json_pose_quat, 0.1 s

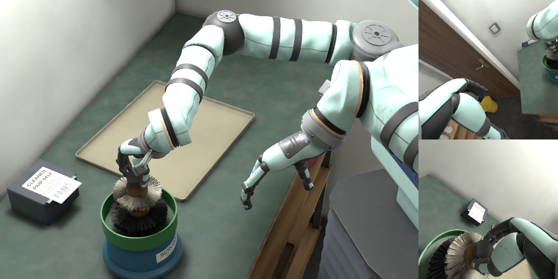R 567 -187 227, 0 0 -100, 47 -88 0, 35, tips 14 16 104, 18 63 105, 3 63 105. L 407 137 445, 0 0 -100, -100 0 0, 81, tips 13 10 103, 18 -89 104, 3 -90 105. Base. Camera 720 785 1147, -23 -73 -64, -95 30 0
{"right": {"position": [0.567, -0.187, 0.227], "rotation": [0.001, -0.970, -0.241, -0.001], "gripper": 0.035, "thumb": [0.014, 0.016, 0.104], "index": [0.018, 0.063, 0.105], "middle": [0.003, 0.063, 0.105]}, "left": {"position": [0.407, 0.137, 0.445], "rotation": [0.000, -0.707, 0.707, 0.000], "gripper": 0.081, "thumb": [0.013, 0.010, 0.103], "index": [0.018, -0.089, 0.104], "middle": [0.003, -0.090, 0.105]}, "base": [0.000, 0.000, 0.000]}

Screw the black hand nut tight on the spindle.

{"right": {"rotation": [0.000, -0.979, -0.203, 0.001], "gripper": 0.021, "thumb": [0.015, 0.016, 0.104], "index": [0.018, 0.064, 0.105], "middle": [0.003, 0.063, 0.104]}}
